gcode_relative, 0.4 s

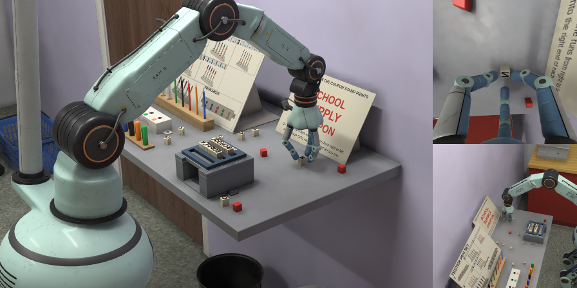R 592 11 36, 0 0 -100, 82 -57 0, 28, tips 0 -22 147, 19 11 147, -19 11 146. Base. Camera -531 -1244 868, 50 75 -43, 82 -57 -4

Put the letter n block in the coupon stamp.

G91 G1 X0.4 Y0.0 Z-8.1 A0.0 B0.1 C-0.3 S21.3
M100 (thumb) 0.0 4.1 0.0
M100 (index) -3.0 -1.7 0.8
M100 (middle) 2.9 -1.5 -0.6
